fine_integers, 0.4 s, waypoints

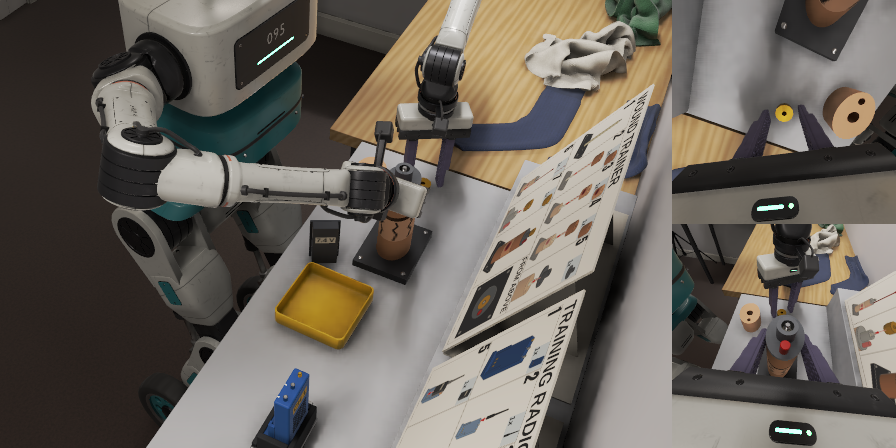R 431 -29 148, -13 76 -64, 99 16 -1, 57. L 394 139 25, 0 0 -100, -76 -65 0, 50. Base. Camera 855 -932 1071, -36 60 -72, 83 56 5
43115,-2891,14761,-15431,-18067,-7130,5707,39445,13876,2535,28477,-13226,13,5001,0,0,0

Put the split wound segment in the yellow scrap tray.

43067,-2902,21723,-15422,-18099,-7149,4709,39456,13889,10513,28487,-13233,14,6002,-6,0,0
